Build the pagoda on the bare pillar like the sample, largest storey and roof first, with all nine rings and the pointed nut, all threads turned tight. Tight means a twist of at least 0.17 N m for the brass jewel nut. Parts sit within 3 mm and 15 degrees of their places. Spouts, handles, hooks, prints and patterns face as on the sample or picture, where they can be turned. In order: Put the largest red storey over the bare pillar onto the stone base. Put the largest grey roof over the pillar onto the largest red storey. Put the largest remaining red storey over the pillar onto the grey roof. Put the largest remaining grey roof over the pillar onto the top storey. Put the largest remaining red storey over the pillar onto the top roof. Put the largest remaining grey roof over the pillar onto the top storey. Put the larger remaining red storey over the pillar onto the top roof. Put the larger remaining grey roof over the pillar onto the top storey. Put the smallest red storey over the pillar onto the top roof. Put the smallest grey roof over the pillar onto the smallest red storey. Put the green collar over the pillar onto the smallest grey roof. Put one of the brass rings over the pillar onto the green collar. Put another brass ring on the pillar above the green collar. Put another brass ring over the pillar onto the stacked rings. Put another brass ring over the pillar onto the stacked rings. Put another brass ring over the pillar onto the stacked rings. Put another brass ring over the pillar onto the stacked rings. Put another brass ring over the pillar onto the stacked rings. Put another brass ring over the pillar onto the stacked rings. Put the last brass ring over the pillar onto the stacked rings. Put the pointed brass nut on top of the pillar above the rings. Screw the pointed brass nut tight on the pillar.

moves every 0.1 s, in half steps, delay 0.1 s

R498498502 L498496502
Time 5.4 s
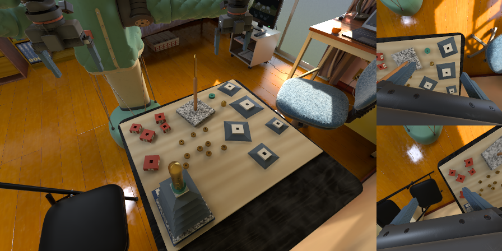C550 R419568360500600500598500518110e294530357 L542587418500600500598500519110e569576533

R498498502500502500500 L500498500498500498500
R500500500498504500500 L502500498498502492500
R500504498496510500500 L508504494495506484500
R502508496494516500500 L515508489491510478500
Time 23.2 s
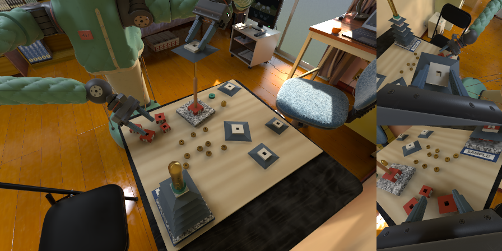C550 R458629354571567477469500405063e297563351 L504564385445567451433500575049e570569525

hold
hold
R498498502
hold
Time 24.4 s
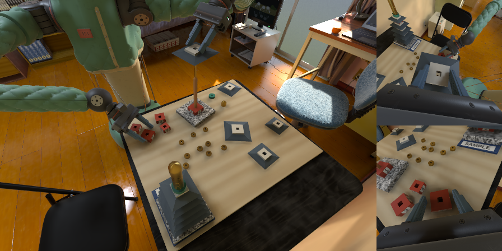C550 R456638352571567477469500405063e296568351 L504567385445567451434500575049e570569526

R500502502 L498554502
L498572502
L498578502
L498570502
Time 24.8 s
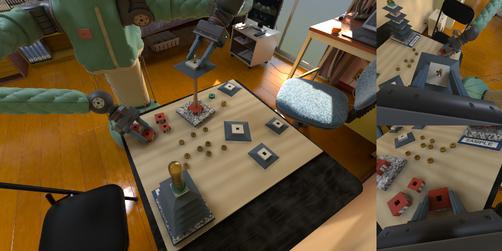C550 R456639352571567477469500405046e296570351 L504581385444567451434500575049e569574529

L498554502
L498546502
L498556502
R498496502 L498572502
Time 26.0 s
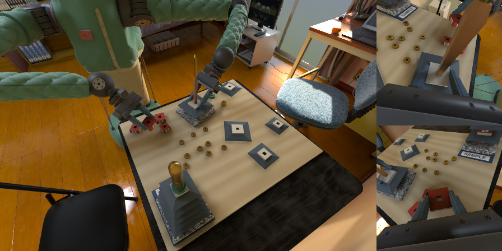C550 R461622356568567471461500408046e300562350 L504627385444567451434500575049e568581534

R531426528500514500500e554462501
R533420528500514498500e552460501 L498496502500500500517
R531422528500514500500e556460503
R531422528500514500500e556456505
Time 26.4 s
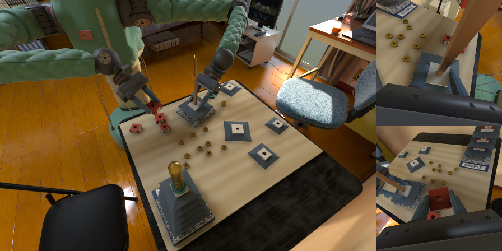C550 R468606362565567464452500412046e310552351 L504629385444567451434500575058e568583534

R533424530500514500500e558456507
R535420530500514498500e560456509 L498494504
R535426530500514500500e562456511 L503494510
R537424530500514500500e565454515 L515490517500496500500
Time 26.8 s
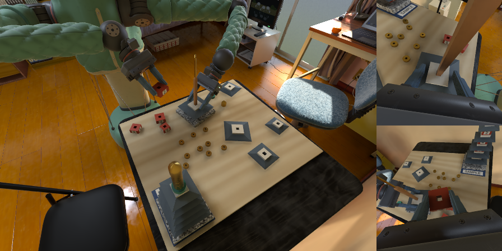C550 R476590368561567458443500418046e321542352 L504629385444567451434500575066e568582534

R538426532500514500500e567454517 L533484524500488500500
R540428532498514500500e569456520 L547478524500480500495
R544434532498514500500e573460522 L560472509498474500500
R548440533500514498500e577464526 L567470487500470500500
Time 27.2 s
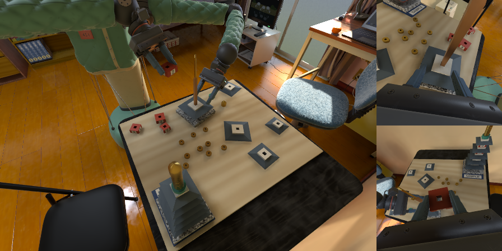C550 R485575374556567451435500424046e334530356 L513625390450567445426500567061e565591542

R556448533500514498500 L568474463500468500500
R560460533500514500500 L565480445500466498500
R560476531500512500500 L564484433500464498500
R553488527498508500500 L558492431500464500500
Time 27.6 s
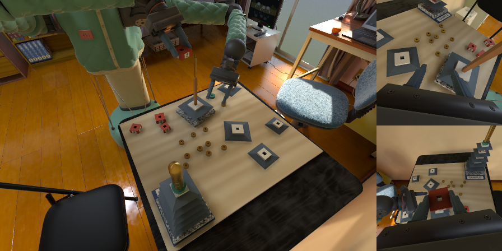C550 R498566381551567446427500431046e350523362 L528621380465567435412500547061e565591542

R537494520498504498500 L554500429498464500500
R525496515500502498500 L552506427498464498500
R512498507 L547516434500466498500
R506498504 L543520442500470500500
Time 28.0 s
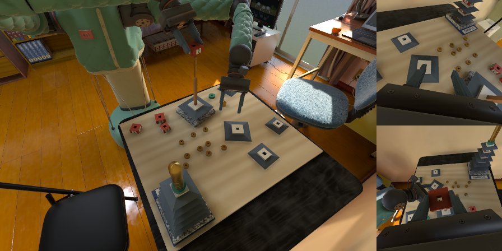C550 R506566385549567444425500434046e361522366 L540622365483567428403500523061e569579531

R502498504 L534520458500478500500
L526518471500486498500
L515510487498492498500
L506504494
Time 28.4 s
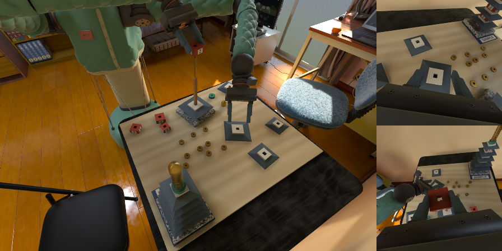C550 R506566385550567445425500434046e363522367 L548627356493567426400500509061e571569521

hold
hold
hold
R498502500 L496510502
R500508500 L496524502
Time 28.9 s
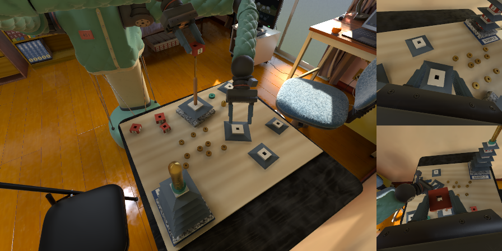C550 R506566385550567444425500434046e362522367 L548628356494567426400500508061e571568519

R500512500 L498534502
R498518502 L498536502
R496532502e510518497 L498526502
R496550502 L498514502500500500479
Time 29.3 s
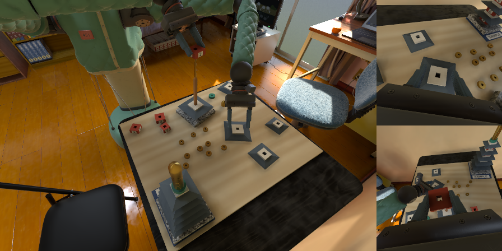C550 R507569385550567444425500434046e363524366 L548635356494567426400500508061e571567518

R498570502
R498584502
R498576502
R498558502e518534497
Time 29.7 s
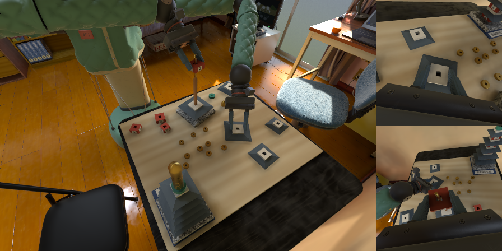C550 R507584385550567444425500434046e365531364 L548637356494567426400500508044e571566517

R498552504 L496496504500500500495
R498554504
R498572502 L498498502
R498588502e522560495 L498494500
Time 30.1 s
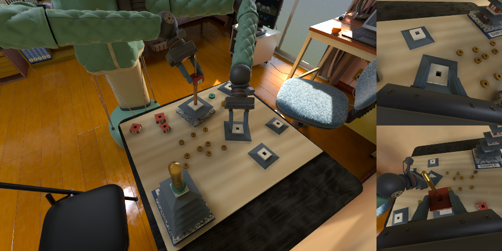C550 R507597385550567444425500434046e367537363 L548637356494567426400500508044e571567517

R498598502e520562495 L494484500
R498590502e520558497 L490468499
R496576502e518552499 L482440501500504500500
R496554502 L474416507500510500500
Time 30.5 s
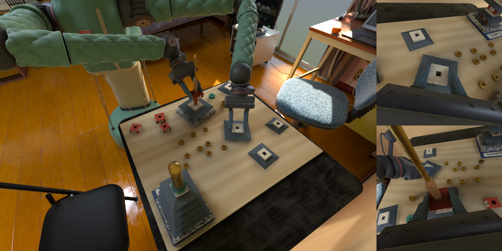C550 R507617385550567444425500434046e370548362 L547635355494567426400500508044e571567517

R498532504 L463398514500518500500
R498514502 L459392522500526500500
R498502502 L459394526500528500500
R498498502500500500517 L458394530500530500500
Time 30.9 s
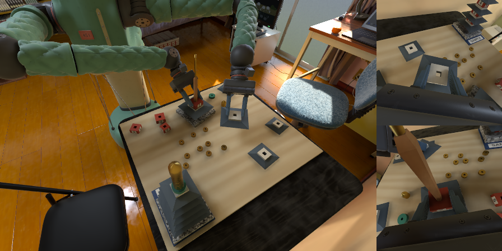C550 R507626385550567444425500434046e371553362 L541615358485567427402500520044e570570522

L458394534500530500500
L460394538500528500500
L462394540500528500500
L462394540500530500500
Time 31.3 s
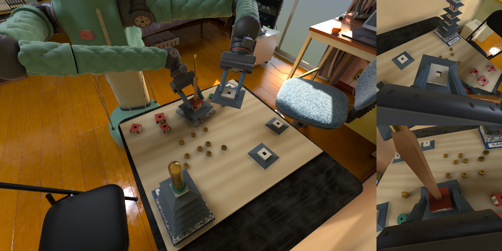C550 R507626385549567444425500434063e371553362 L533594365471567432408500540044e570573525

R491488510500502500500 L462396538500530502500
R485478517500504500500 L460398540500528502500
R471464523500510500500 L454408542500526500500
R455458522500516500495e498480502 L448428541500524500500
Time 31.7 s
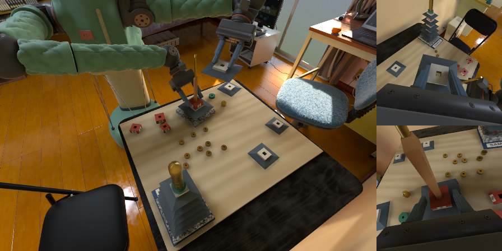C550 R505623387548567443424500435063e370551362 L524570374455567441420500561044e570570525

R438466507500520500500e486480497 L434456541502524500500
R423482488500524500500e469490488 L426482538500522500500
R410506467500526500500e457508482 L432502531500516500500
R402524457500530500500e453518480 L447508525500510500500
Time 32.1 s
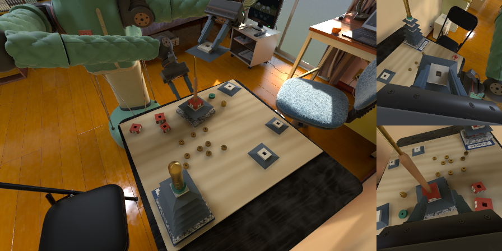C550 R493618388541567438416500446058e366548360 L512562382447567448430500572044e570568524

R404536455500530500500e457524482 L467508516
R412540459500528502500e461526484 L484504509
R431534470500522502500
R449526481500516500500
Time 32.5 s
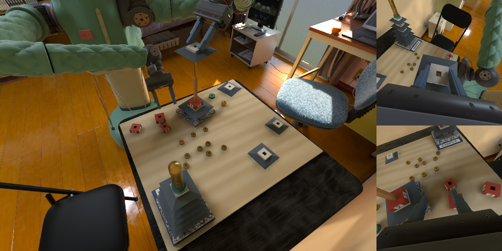C550 R473625378527567431406500465058e355551356 L504564385445567450433500575044e570570525

R468516490
R482506495 L496496504
R492500500
hold
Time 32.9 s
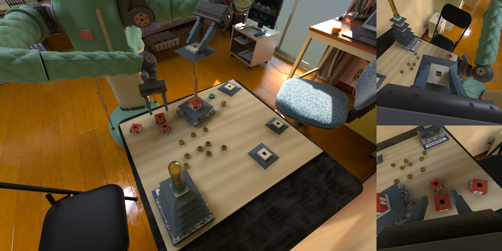C550 R466630375522567429404501471058e350554354 L504564385445567450433500575044e570570525

hold
hold
R498510502 L498502500
R498524502500502500500 L498506500
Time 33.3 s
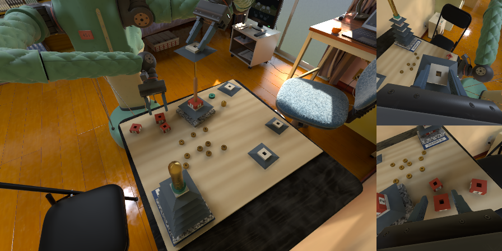C550 R466631375522567429404500471058e350554354 L504565385445567450433500575044e570570525

R498534502 L496512500
R498538502e518524503 L496518502
R498528502e510516501 L498528502
R498512502500500500478 L498542504
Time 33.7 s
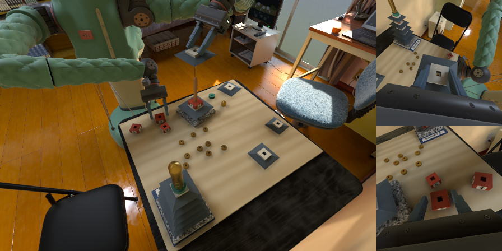C550 R466638375521567429404500472058e352558354 L504568385445567450433500575044e570571526

R498504500 L498564504e497522510
L498578502e497518514
L498574502e497516514
L496560502e498516508
